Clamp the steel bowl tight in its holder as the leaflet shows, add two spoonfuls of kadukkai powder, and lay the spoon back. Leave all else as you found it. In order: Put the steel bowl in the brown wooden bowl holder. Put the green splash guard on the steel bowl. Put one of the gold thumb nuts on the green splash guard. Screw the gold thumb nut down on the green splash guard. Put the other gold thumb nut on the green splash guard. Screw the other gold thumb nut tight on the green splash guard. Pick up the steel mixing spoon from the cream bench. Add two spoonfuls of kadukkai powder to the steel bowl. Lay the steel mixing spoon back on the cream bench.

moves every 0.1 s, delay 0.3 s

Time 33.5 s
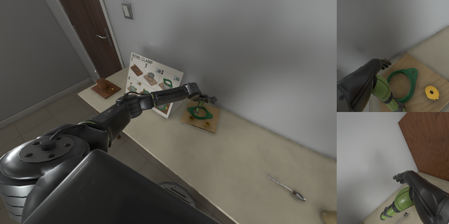C551 R623547220495537593600494507096t515488623i521606624m504606625r487607622l472604602e570597148 L553641370513599491440500420096t515520618i521387619m504386621r487387618l472390598e459591330 E527551

L499507499500500500500t500496501m500501500
Lt501506499m500499501
hold
hold
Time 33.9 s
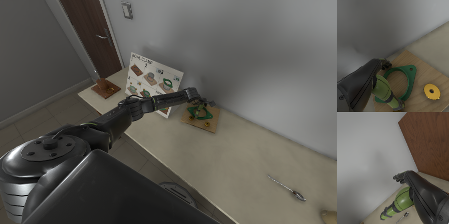C551 R623547220495537593600494507096t515488623i521606624m504606625r487607622l472604602e570597148 L553646369513599491440500420096t515513621i521390621m504388621r487387618l472390598e460593328 E527551

Lt500497502i500505503m500506503r500506503l500509506
Lt500487504i500511505m500513503r500512503l500513508
Lt500486504i500512504m500513502r500512502
Lt500489502i500511502m500499500r500507501l500504502
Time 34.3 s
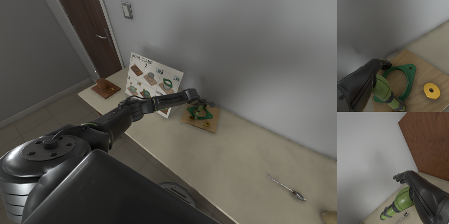C551 R623547220495537593600494507096t515488623i521606624m504606625r487607622l472604602e570597148 L553647369513599491440500420096t515518621i521389622m504389623r487388619l472392600e460593328 E527551

Lt499505499r500506500l500503501
Lt499500500i500502501m500504501r500504500l500501500
Lt500486502i500507502m500509501r500502500l500499499
Lt501471503i499511502m500511501r500499500
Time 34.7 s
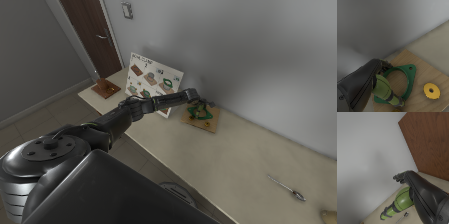C551 R623547220495537593600494507096t515488623i521606624m504606625r487607622l472604602e570597148 L553647369513599491440500420096t515509623i521400625m504394625r487400621l472403606e460593328 E527551

Lr500501500
Lt501473503i499518501m500513500r500505500l499499500
Lt501471504i500523501m500514500r500507500l499501501
Lt501470504r500505501
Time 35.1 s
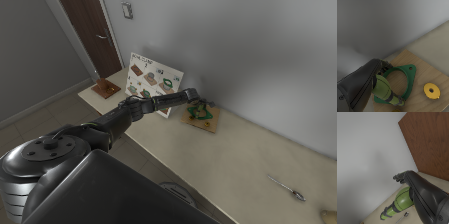C551 R623547220495537593600494507096t515488623i521606624m504606625r487607622l472604602e570597148 L553647370513599491440501420092t515506624i521400625m504398625r487402621l473407608e460593328 E527551

Lt501467504i499519501m500512501r500504501
L499499500t502467504i499517501m500511501
L499488499499499500500
L500474498499497500500e497489506
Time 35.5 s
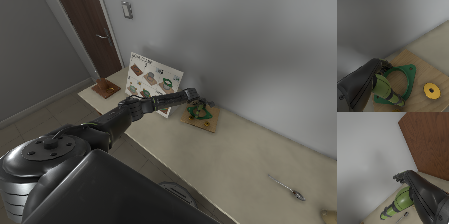C551 R623547220495537593600494507096t515488623i521606624m504606625r487607622l472604602e570597148 L553647370513599491440500420093t515510624i521403625m504400625r487405621l472408608e460593328 E527551

L501459496500492499500e498485509
L502452489500487499500
L503456477500484500500t500466503i500518501m500511500r501501500
L506466465500483500500
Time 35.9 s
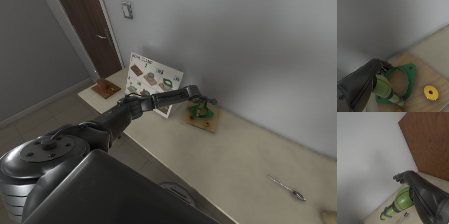C551 R623547220495537593600494507096t515488623i521606624m504606625r487607622l472604602e570597148 L553640369512599491443500418093t516509624i521403625m504400625r487407622l472408608e460591329 E527551

L508480455500483500500t500468503
L509490452500485500500
L507496459500488500500
L505497470500491500500e516504494
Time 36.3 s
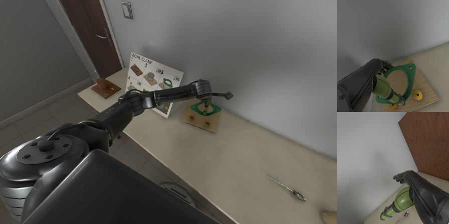C551 R623547220495537593600494507096t515488623i521606624m504606625r487607622l472604602e570597148 L556623355515599495467500406092t516508624i521402625m504400625r488406622l472408608e464588331 E527551

L502498483
hold
L499500499499500500500
hold
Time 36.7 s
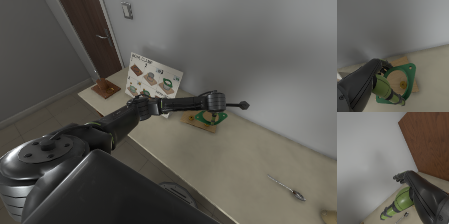C551 R622547220495537593600494507096t515488623i521606624m504606625r487607622l472604602e570597148 L558622343516599498480501402092t516509624i521402625m504400625r488406622l472408608e469591328 E527551

hold
B497495495
B491487487
B485478478
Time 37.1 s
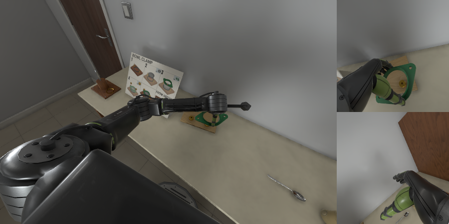C551 R622547220495537593600494507096t515488623i521606624m504606625r487607622l472604602e570597148 L558622342516599497480500402092t516509624i521402625m504400625r488406622l472408608e470591328 E527551

B479469470
B474461462
Lt499469503i500519501m499512500 B469455456
B465451451
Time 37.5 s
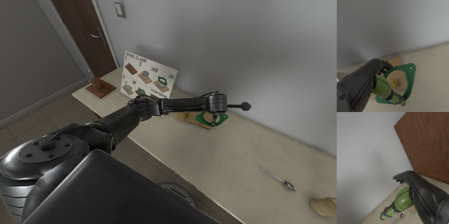C551 R623547219496537593600494507096t515488623i521606624m504606625r487607622l472604602e570597147 L559622341516599496480500402092t516509624i521402625m504400625r488406622l472408608e471591326 E527551

L499499500 B462447447
B461445445
B461445444
B462447446
